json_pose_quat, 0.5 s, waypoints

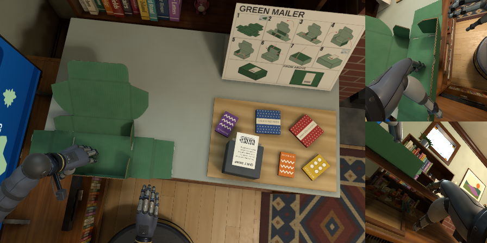R 398 7 115, 86 0 -51, 51 0 86, 96, tips 15 -12 123, 21 106 124, 4 106 125, -12 107 122, -28 104 102. L 472 245 194, -17 24 -96, -61 73 30, 96, tips 19 27 117, 21 -104 125, 1 -112 123, -12 -107 122, -28 -103 103. Base. Camera 431 -125 1214, 24 3 -97, 12 -99 0
{"right": {"position": [0.398, 0.007, 0.115], "rotation": [0.349, 0.617, 0.613, 0.349], "gripper": 0.096, "thumb": [0.015, -0.012, 0.123], "index": [0.021, 0.106, 0.124], "middle": [0.004, 0.106, 0.125], "ring": [-0.012, 0.107, 0.122], "little": [-0.028, 0.104, 0.102]}, "left": {"position": [0.472, 0.245, 0.194], "rotation": [0.040, 0.336, -0.930, -0.144], "gripper": 0.096, "thumb": [0.019, 0.027, 0.117], "index": [0.021, -0.104, 0.125], "middle": [0.001, -0.112, 0.123], "ring": [-0.012, -0.107, 0.122], "little": [-0.028, -0.103, 0.103]}, "base": [0.000, 0.000, 0.000]}

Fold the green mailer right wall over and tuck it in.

{"right": {"position": [0.432, 0.005, 0.106], "rotation": [0.345, 0.618, 0.617, 0.345]}, "left": {"position": [0.471, 0.245, 0.181], "rotation": [0.057, 0.327, -0.930, -0.160], "thumb": [0.016, 0.026, 0.117], "middle": [0.002, -0.128, 0.119], "little": [-0.028, -0.104, 0.102]}}
